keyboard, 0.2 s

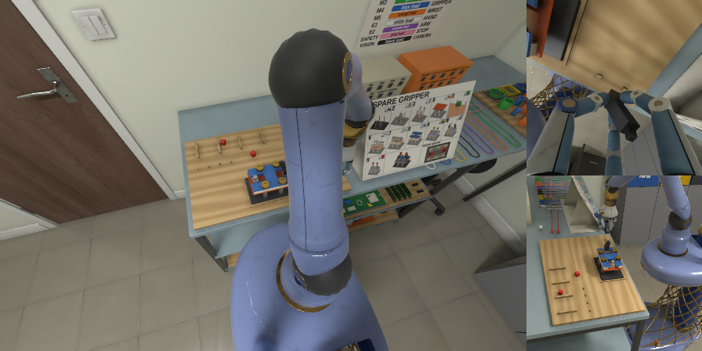R 234 613 422, 1 100 2, 97 -2 26, 20, tips 0 -17 145, 17 9 146, -16 9 146. Base. Head -15 57. Camera 728, 0 84 54, 100 0 0

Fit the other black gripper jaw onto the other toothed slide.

> a46 r30 s5 x15
